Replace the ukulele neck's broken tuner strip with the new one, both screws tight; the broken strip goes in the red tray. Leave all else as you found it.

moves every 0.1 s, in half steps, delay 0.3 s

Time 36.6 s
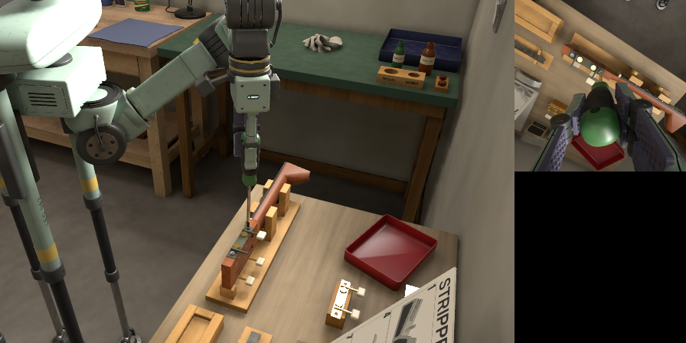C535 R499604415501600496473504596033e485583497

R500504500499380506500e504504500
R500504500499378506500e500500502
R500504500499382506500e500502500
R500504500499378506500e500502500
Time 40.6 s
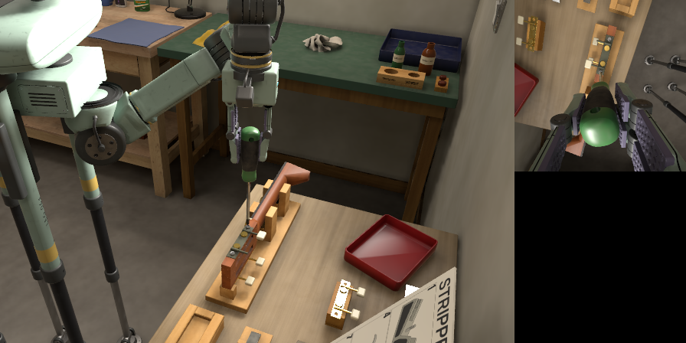C535 R500603415500600496402501522033e488587494

R498498500500620496500e500500500
R500500500500618496500e500500500
R500502500501610494500e500500502
R500508500500568496500
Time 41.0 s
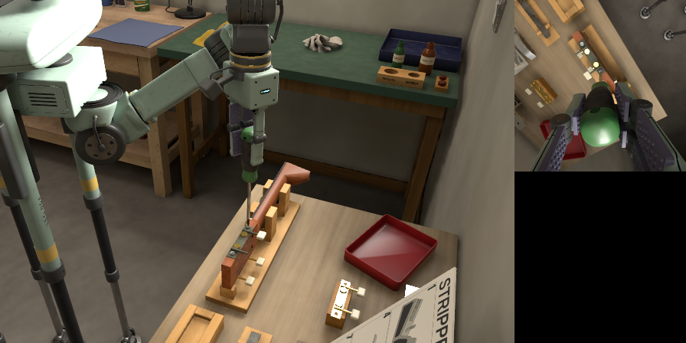C535 R499603414501600496454504589033e488587494

R500514500500518498500
R500512500500458502500e487484513
R500506500500410504500e470462518
R500504500499384506500e477472512
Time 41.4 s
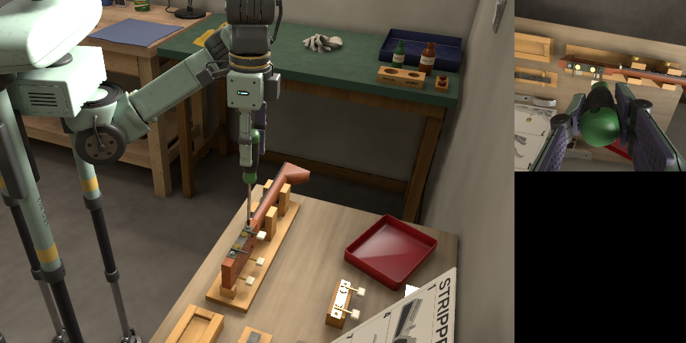C535 R499603414501600496524504597033e489588494

R502504500499380506500e490488505
R502504500499378506500e498498500
R500504500499380506500e502504500
R500504500499378506500e504506498
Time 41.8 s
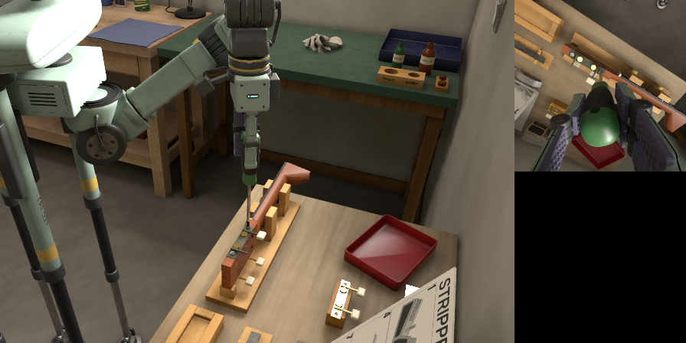C535 R499604415501600496474504596033e485583497

R500504500499380506500e500500502
R500504500499380506500e498498504
R500504500499380506500e502502502
R500504500497380506500e506510501
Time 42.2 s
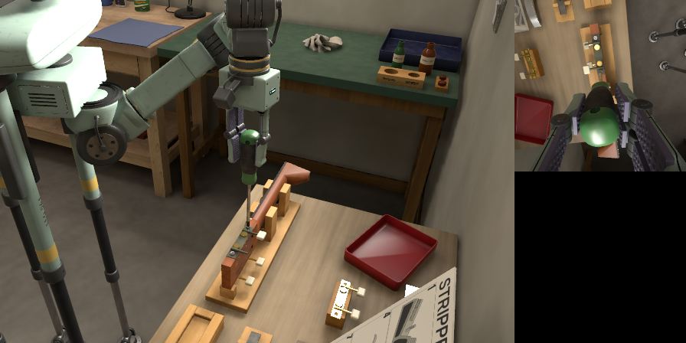C535 R499604415501600496409503542033e484583497

R500504500497382506500e502504502
R500504498497380506500e498500504
R500504498497380506500e502502502
R500504498497380506500e502502502
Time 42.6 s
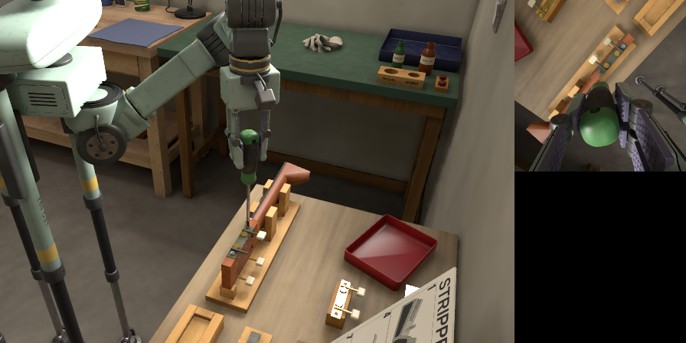C535 R499604415501600496409499458033e484583497

R500504498497382506500e502504502
R500504498497378506500e502502504
R500504498498380504500e504506502
R500504498498380504500e502504504
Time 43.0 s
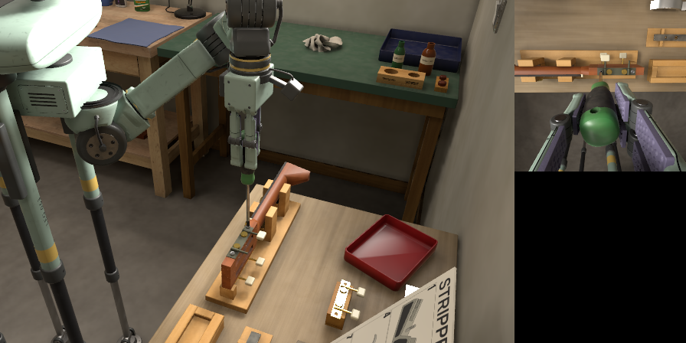C535 R499604415501600497473497404033e484582497

R500504498498380504500e495496506
R502504498498378504500e489488507
R502504498498390504500e492492505
R502506498500428502500
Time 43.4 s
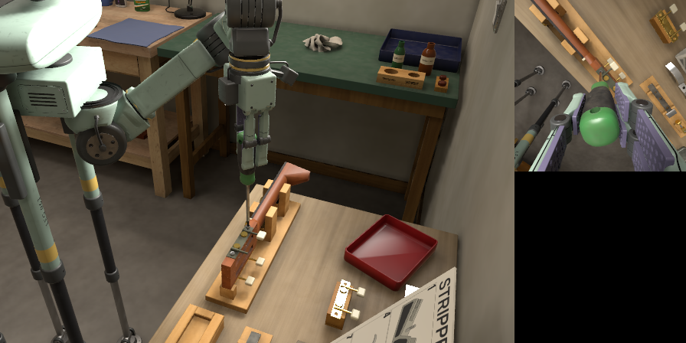C535 R499604415501600496556497417033e484582497

R502506498500470500500
hold
hold
R502496498e506506499
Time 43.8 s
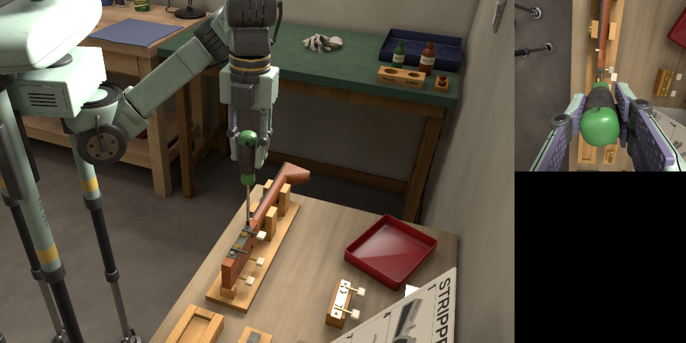C535 R499604415500600496597499475033e482580498

R502490498500506498500e509508493
R500488500500546498500e519522490
R498494502498592496500e529538486
R502498500500614496500e527536486
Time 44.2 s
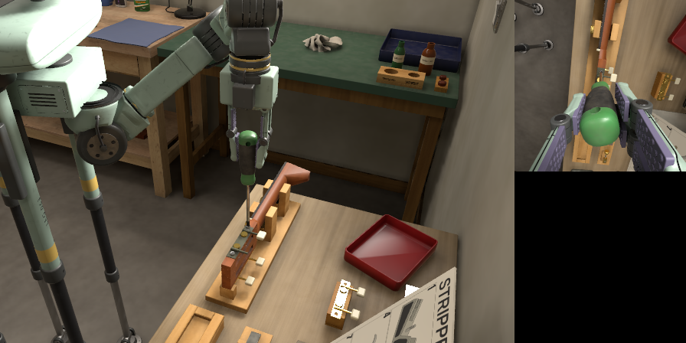C535 R499604415500600496598499478033e483580497

R502502500502616496500e515518489
R500500500500616496500e504504496
R500500500501618494500e500500502
R500498500501618494500e498498500
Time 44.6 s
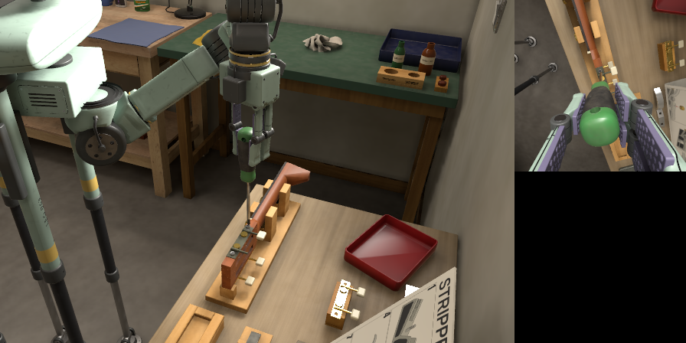C535 R499602415500600496571497430033e487586495

R500500500500616496500e498498500
R500500500500618496500e500500500
R502500500500618496500e500500500
R500500500501620494500e500498500
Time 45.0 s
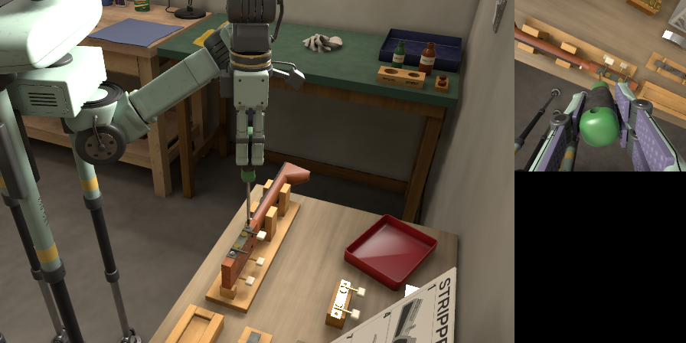C535 R499602415501600496494496400033e488587494

R500500500501620494500e500498500
R500498500500618496500e500498500
R500500500500620496500e500500498
R500500498500620496500e498500498
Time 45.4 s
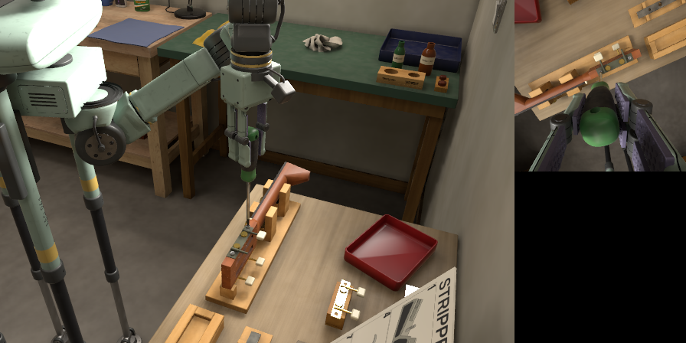C535 R500603415500600496420498440033e488587494

R500500498500620496500e498500500
R498498500500618496500e500498500
R498498500501618494500e500498500
R500500500501618494500e500500500
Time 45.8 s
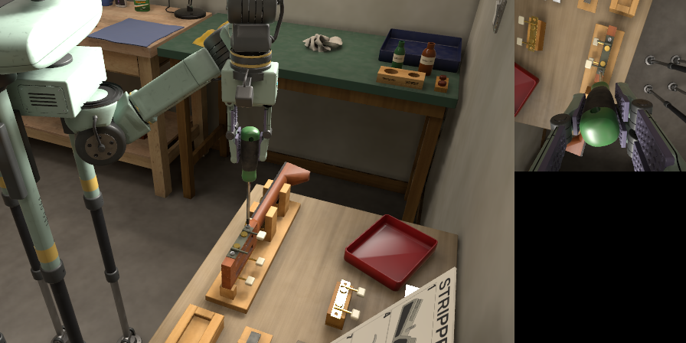C535 R500603415500600496403501522033e488587494

R500500500500618496500e500500500
R500500500500616496500e500500500
R500502500500612496500e500500500
R500508500500572496500
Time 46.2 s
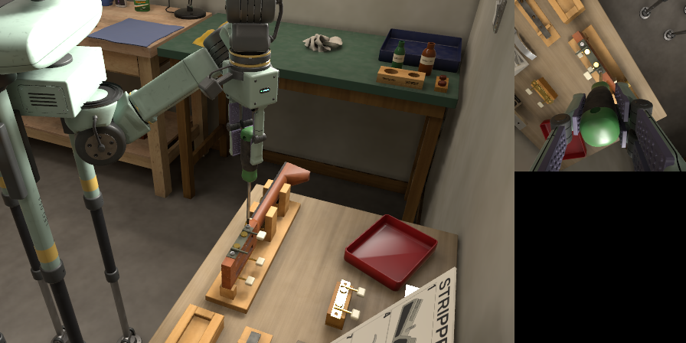C535 R499602414501600496454504589033e488587494

R500514500500520498500
R500512500500456502500
R500504500500408504500
R500504500501386506500e477470512
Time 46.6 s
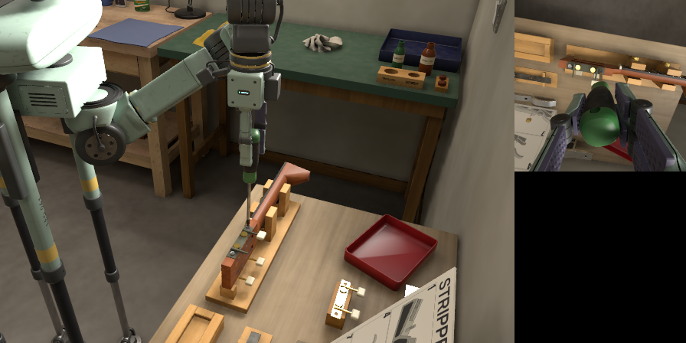C535 R499603414501600496525504597033e488587494

R500504500499382506500e492490503
R500506500499380506500e498496502
R500504500499380506500e500500500
R500506500499382506500e502504500
